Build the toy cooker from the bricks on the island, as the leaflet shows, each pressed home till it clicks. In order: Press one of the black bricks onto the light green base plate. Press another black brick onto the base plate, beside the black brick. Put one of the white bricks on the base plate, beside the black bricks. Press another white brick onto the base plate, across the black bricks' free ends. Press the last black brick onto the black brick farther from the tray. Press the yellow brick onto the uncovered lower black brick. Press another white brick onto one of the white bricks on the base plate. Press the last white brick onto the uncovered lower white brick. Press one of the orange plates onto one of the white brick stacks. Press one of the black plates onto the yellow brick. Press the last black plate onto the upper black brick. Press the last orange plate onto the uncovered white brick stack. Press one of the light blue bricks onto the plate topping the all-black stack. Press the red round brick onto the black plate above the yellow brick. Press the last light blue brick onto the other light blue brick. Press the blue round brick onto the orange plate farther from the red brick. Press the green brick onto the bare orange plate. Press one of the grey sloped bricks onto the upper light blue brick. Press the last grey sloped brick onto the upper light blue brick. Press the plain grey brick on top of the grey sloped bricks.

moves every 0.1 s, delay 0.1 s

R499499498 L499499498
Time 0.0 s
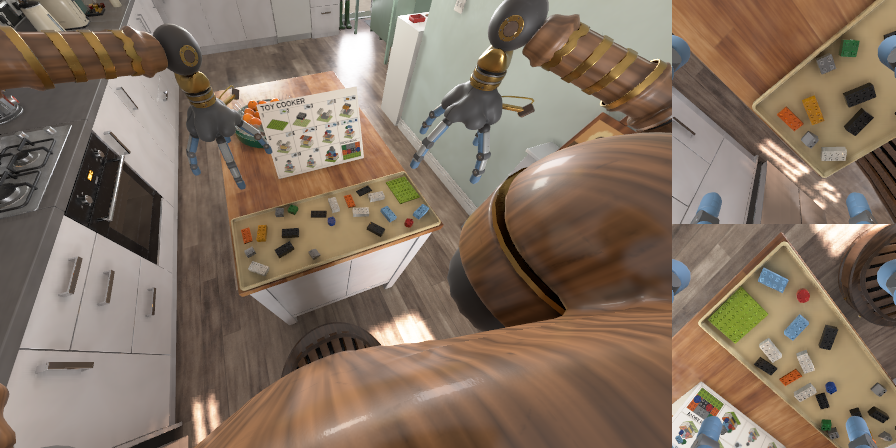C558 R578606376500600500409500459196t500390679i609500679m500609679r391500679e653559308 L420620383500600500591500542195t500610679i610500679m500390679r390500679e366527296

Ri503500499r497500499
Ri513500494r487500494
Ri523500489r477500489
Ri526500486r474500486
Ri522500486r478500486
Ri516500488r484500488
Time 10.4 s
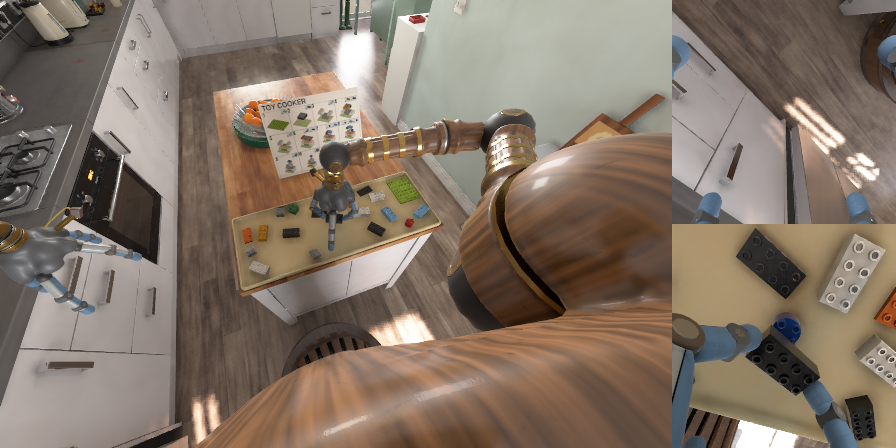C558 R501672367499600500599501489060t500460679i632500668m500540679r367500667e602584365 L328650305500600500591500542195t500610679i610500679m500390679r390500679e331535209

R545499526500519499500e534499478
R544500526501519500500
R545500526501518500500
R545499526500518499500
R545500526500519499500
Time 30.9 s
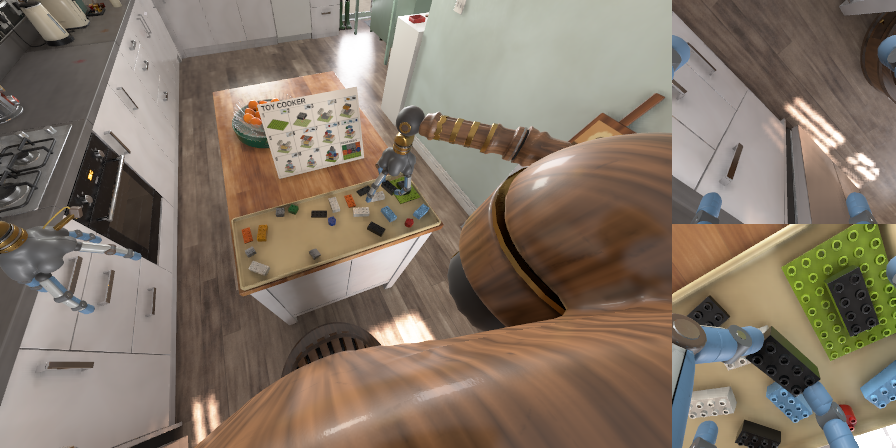C558 R557670403500600500559500419057t500463677i616500677m500539678r384500677e636584336 L328650305500600500591500542195t500610679i610500679m500390679r390500679e331535210

R540501518501511500500
R534503515501510499500
R527506512500508499500
R521507509500506500500
R514506506501504500500
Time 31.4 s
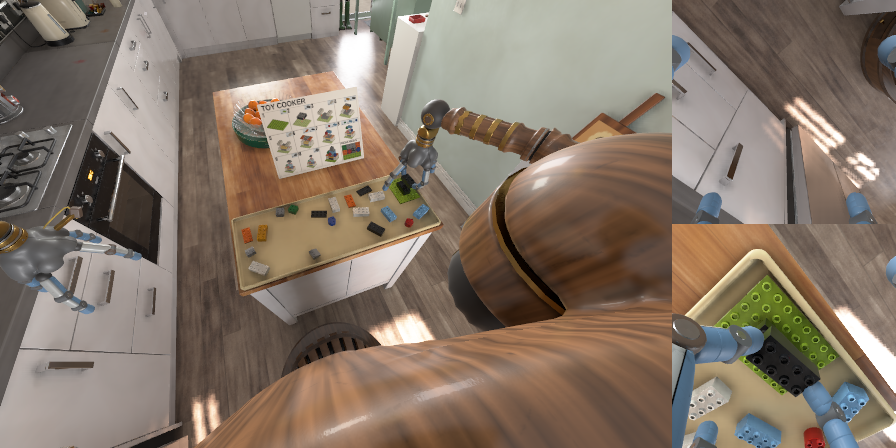C558 R577672413500600500541500409057t500463677i615500677m500539678r384500677e639583331 L328650305500600500591500542195t500610679i610500679m500390679r390500679e330535210

R509504503501503499500
R505502501
hold
hold
hold
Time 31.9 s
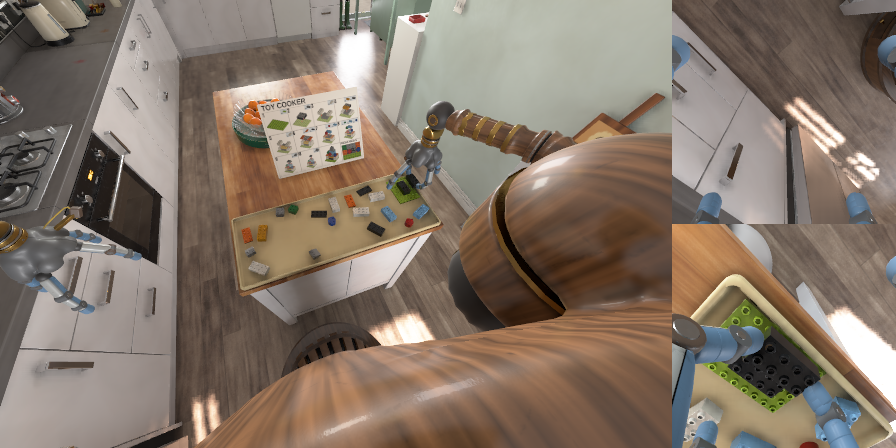C558 R582674415500600500536500407057t500463677i615500677m500539678r384500677e640584330 L328650305500600500591500542195t500610679i610500679m500390679r390500679e330535210

hold
hold
R499499498
hold
hold
hold
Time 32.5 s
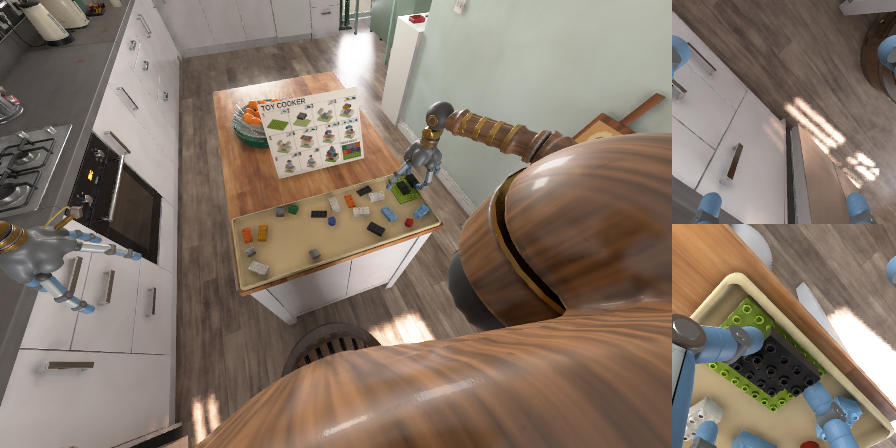C558 R581674415500600500536500407057t500463677i615500677m500539678r384500677e640584330 L328650305500600500591500542195t500610679i610500679m500390679r390500679e330535210

R499504498
R499509498500499501500
R499512498
R499511498
R498508498
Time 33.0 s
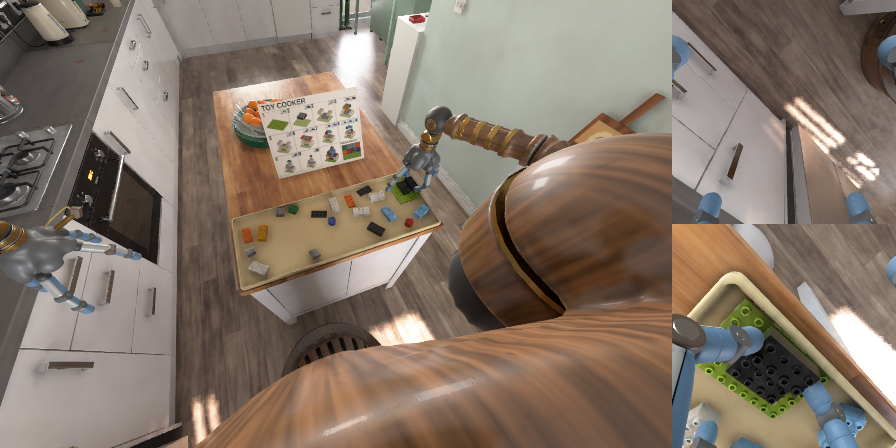C558 R581679414499600500537500407057t500463677i615500677m500539678r384500677e639586330 L328650305500600500591500542195t500610679i610500679m500390679r390500679e330535210

R498504498
hold
R499499499
R500500499
R501500498e498505501
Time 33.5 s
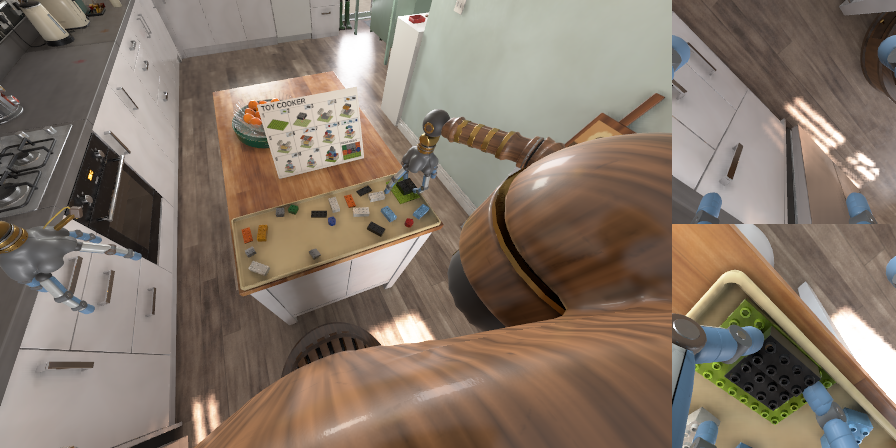C558 R580680414500600500537500407057t500463677i615500677m500539678r384500677e639587330 L328650305500600500591500542195t500610679i610500679m500390679r390500679e330535210

hold
R500500499
R500502499
R500504499
R500507499
R500511499
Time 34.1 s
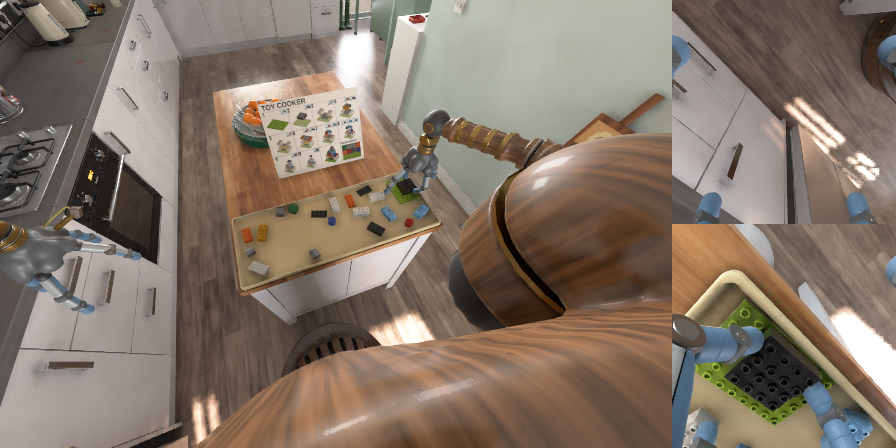C558 R580681414500600500537500407057t500463677i615500677m500539677r384500677e639588330 L328650305500600500591500542195t500610679i610500679m500390679r390500679e331535210

R500514499
R501515499
R501514499
hold
hold
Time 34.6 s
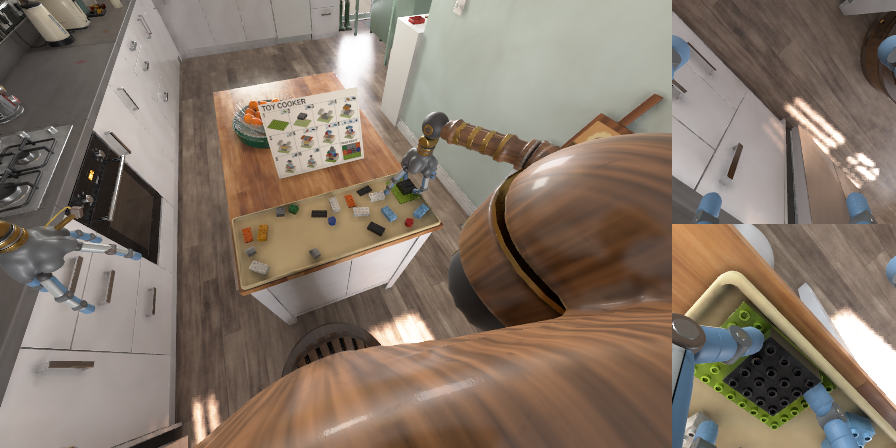C558 R580682415500600501537501407056t500463677i615500677m500539676r384500677e639589331 L328650305500600500591500542195t500610679i610500679m500390679r390500679e331536211

hold
R501508499
R501503499t500521491m500469486
R501501499t500507497m500489496
R500500499t500499500m500499500
R500499499m500501500
